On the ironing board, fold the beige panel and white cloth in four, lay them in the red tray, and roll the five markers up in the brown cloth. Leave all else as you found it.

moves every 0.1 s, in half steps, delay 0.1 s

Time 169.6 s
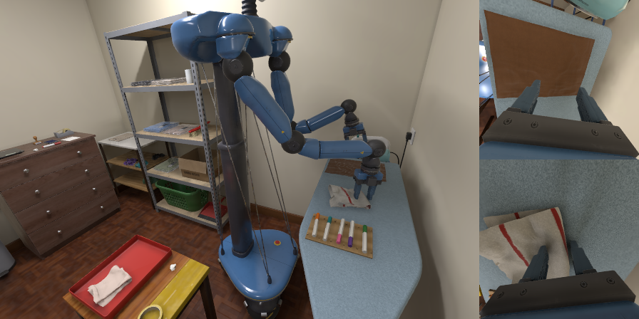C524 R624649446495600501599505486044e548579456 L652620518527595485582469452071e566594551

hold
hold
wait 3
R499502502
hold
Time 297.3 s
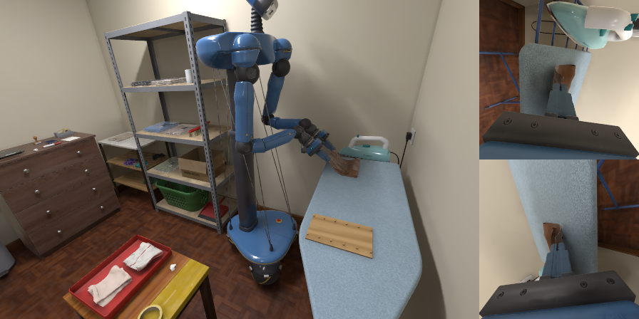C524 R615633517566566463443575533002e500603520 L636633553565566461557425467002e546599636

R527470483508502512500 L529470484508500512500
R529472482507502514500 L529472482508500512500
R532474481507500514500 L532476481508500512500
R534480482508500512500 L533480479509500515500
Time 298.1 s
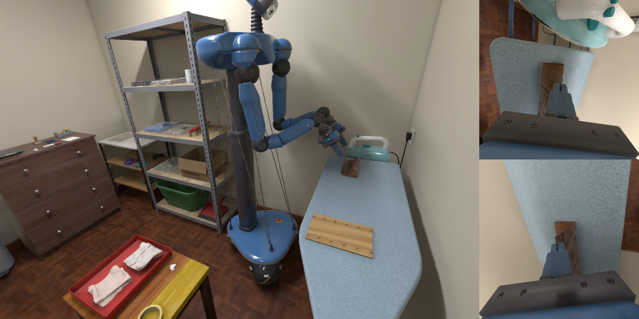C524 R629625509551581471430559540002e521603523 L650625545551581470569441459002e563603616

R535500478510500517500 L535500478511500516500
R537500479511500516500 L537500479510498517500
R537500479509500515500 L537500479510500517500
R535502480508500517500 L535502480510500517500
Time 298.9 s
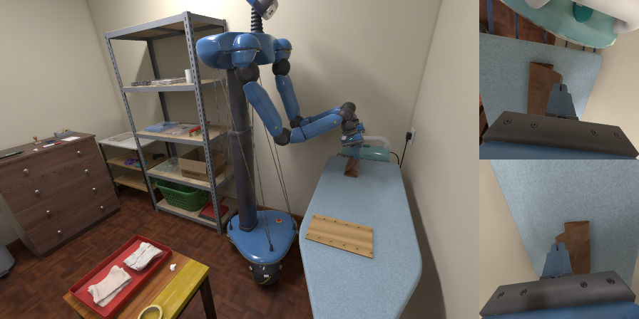C524 R644627501529594483418534547002e549594518 L665626536529594483581466452002e588599595

R527528483511500516500 L529528482509500515500
R525530487511500516500 L526530485509500515500
R523532488508500517500 L523532488509500515500
R520534489508500517500 L518534488509500515500
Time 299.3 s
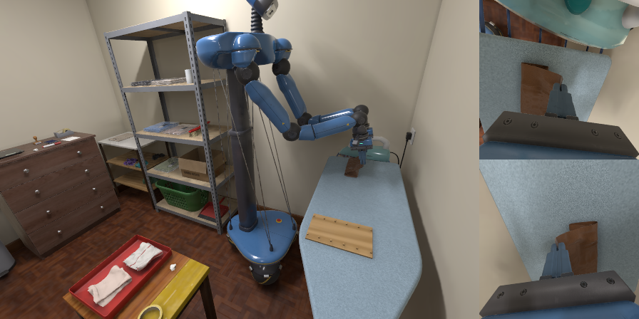C524 R650633497517598490415520549002e560587515 L671633532517598490584480450002e599593588

R517536490509500515500 L516536489508500517500
R510536491509500515500 L512536492508500517500
R504536495509500515500 L506536496509500515500
R502530501508500512500 L500530500508500512500
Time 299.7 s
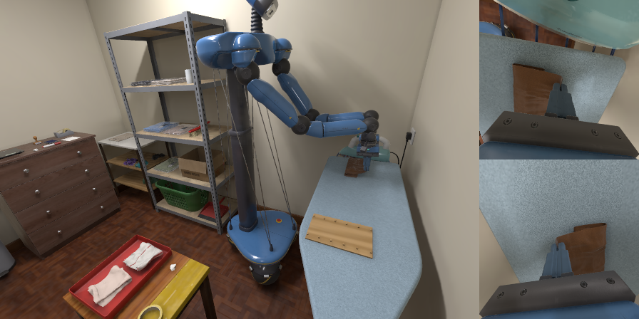C524 R654642495504600498413504550002e573576511 L675642530504600497586496449002e609585581

R499520502505500509500 L499520502506500507500
R497508501 L499508502503500503500
L497502501
hold
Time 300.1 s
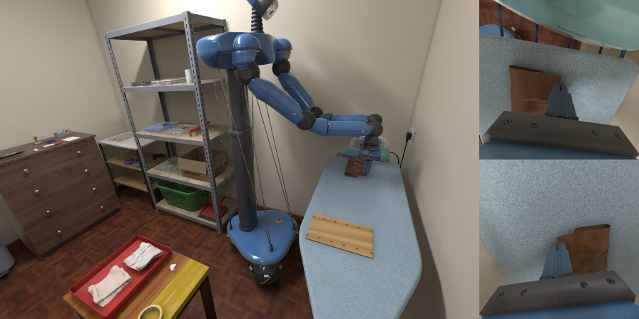C524 R654645495500600500413500550002e576573510 L675645530500600500586500449002e611583579

hold
hold
hold
hold
hold
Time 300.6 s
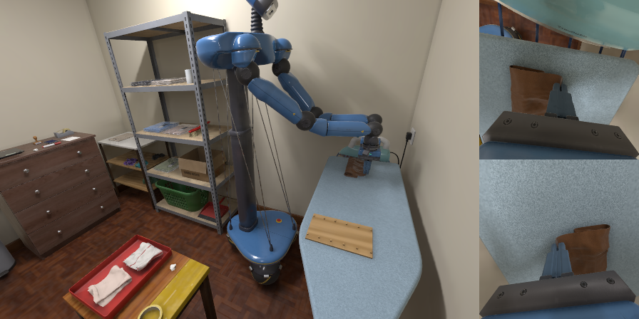C524 R654645495500600500413500550002e576573510 L674645530500600500586500449002e611583579

R497498501
hold
hold
hold
R503500499 L503500499498500499500
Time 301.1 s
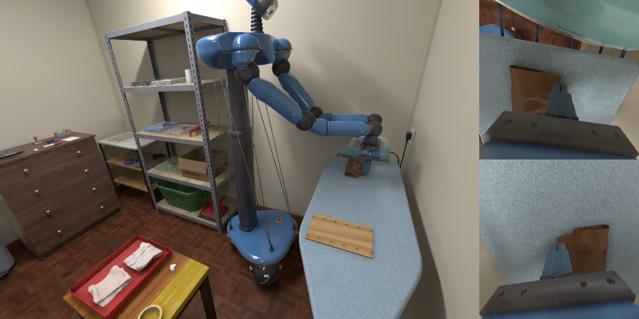C524 R653645495500600500413500550002e576573510 L674645531500600500586500449002e611583579

R505500498499500497500 L505500498499500497500
R509500495498500495500 L508500497498500495500
R509502493498502495500 L509500495496498494500
R509502493498502495500 L509502495496498494500
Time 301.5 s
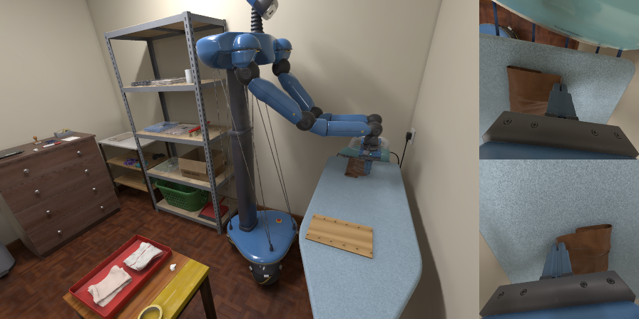C524 R655645494502600499413503550002e576573510 L676645530503600498586497449002e611583579

R509502493496500494500 L509502495498500495500
R509504493496500494500 L509504495498500495500
R511504496496500494500 L511504496496500494500
R508504497 L508504497496500494500
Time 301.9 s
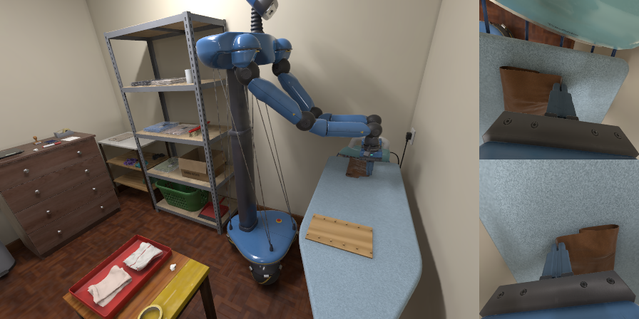C524 R657646493507600496414508550002e576573510 L678646529507600496586491450002e610584580

R505502498497500497500 L505502498
hold
hold
hold
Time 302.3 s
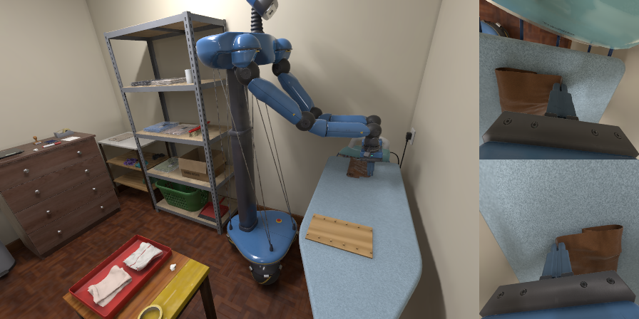C524 R658647492509599495414510550002e576573510 L679646528509599495586490450002e610584580

hold
hold
hold
hold
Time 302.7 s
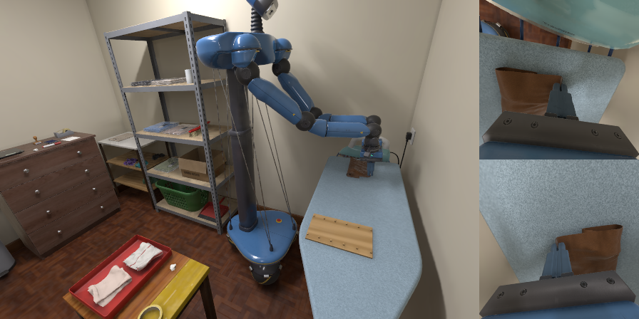C524 R658647492509599495414510550002e576573510 L679647528509599495586490450002e610584580

hold
hold
R501500498500500500514 L501500498500500500514
hold
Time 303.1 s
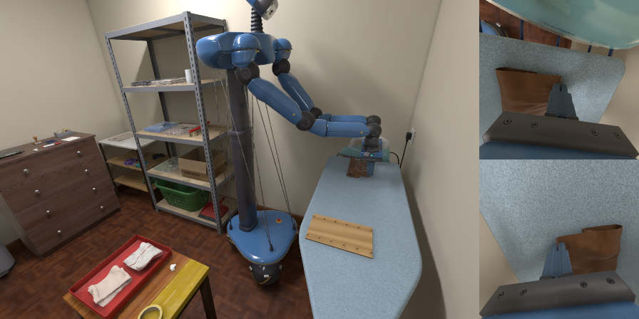C524 R658647492509599495414510550002e576573510 L679647528509599495586490450002e610584580

R501498498 L501498498
R501496498
L500496500
R500496500 L500494500
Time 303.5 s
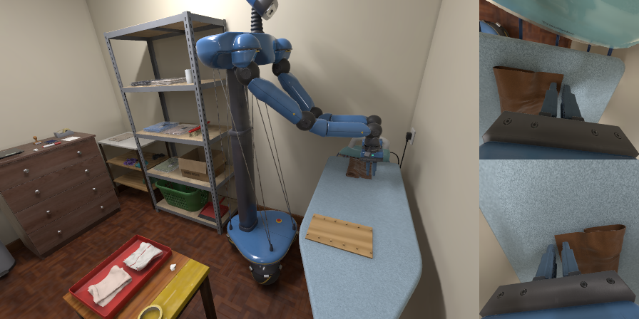C524 R659646492509599495414510550016e576573510 L679646528509599495586490450016e611583580

hold
hold
hold
R499488502500500500503 L499490502500500500503
R497478503500498500511 L499478502500500500511
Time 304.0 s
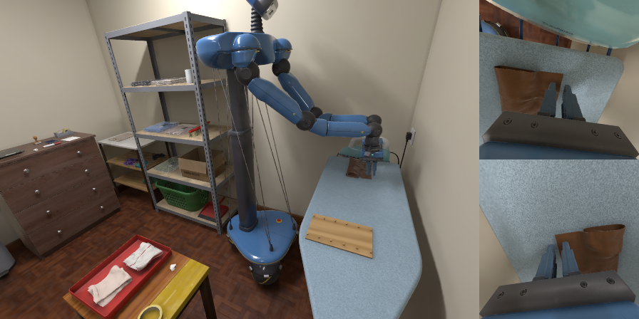C524 R659646492509599495414510550016e576573510 L679646528509599495586490450016e611583579

R494472504 L495472502
R492470509503500499525 L488470503497500501520
R488470519505500498500 L477472503497502503500
R482474527507500499519 L469476502496502505514
